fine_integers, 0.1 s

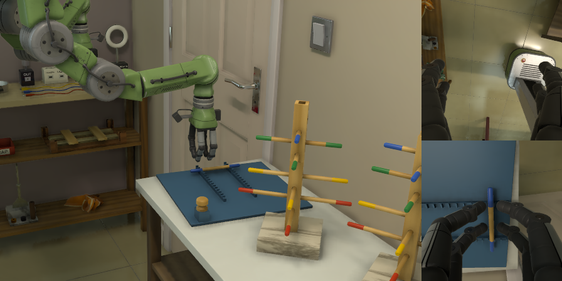R 530 -138 71, 0 0 -100, 8 100 0, 14, tips 18 -15 146, 18 15 147, -18 15 147, -18 -15 146. L 332 476 188, 0 0 -100, 13 -99 0, 126, tips 18 74 147, 18 -74 147, -18 -74 147, -18 74 147. Base. Camera -152 -1585 712, 41 84 -35, 90 -43 3
53021,-13844,7113,-1329,-31362,-3,1354,1829,-1479,14623,1842,1476,14683,-1842,1483,14708,-1842,-1455,14646,33200,47647,18794,-31327,-2117,-9,12610,1842,7400,14657,1842,-7408,14654,-1842,-7408,14653,-1842,7408,14653,0,0,0

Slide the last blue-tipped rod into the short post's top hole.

53048,-14124,7098,-1341,-31367,70,1360,1829,-1398,14616,1842,1411,14679,-1842,1492,14704,-1842,-1427,14641,33164,47722,18770,-31325,-2118,-11,12610,1842,7401,14657,1842,-7409,14653,-1842,-7409,14653,-1842,7409,14653,-10,14,2
